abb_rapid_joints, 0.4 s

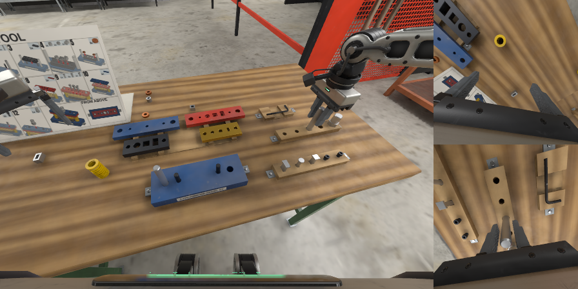R joints 108 49 -123 85 -76 72 -74, 498 -317 931, 0 0 -100, 97 24 0, 30. L joints 130 85 -123 111 -84 95 -104, 359 411 1011, 0 0 -100, -77 64 0, 110. Torso joints 417. Base. Head 0 52. Camera 115 0 1283, 62 0 -79, 0 -100 0
T_ROB_R: MoveAbsJ [108.0,49.4,-123.5,84.8,-75.9,72.0,-74.4], vmax, fine, tool0;
T_ROB_R: g_MoveTo 29.8;
T_ROB_L: MoveAbsJ [130.2,84.6,-123.0,111.0,-84.2,95.2,-104.3], vmax, fine, tool0;
T_ROB_L: g_MoveTo 110.0;
Set_torso [416.9];
Set_base [0.0,0.0,0.0];
Set_head [0.1,52.0];

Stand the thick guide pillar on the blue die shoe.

T_ROB_R: MoveAbsJ [109.3,49.7,-123.0,85.2,-75.6,73.4,-74.3], vmax, fine, tool0;
T_ROB_R: g_MoveTo 0.4;
T_ROB_L: MoveAbsJ [130.2,84.7,-123.0,111.1,-84.3,95.3,-104.4], vmax, fine, tool0;
Set_base [-0.2,0.1,0.0];
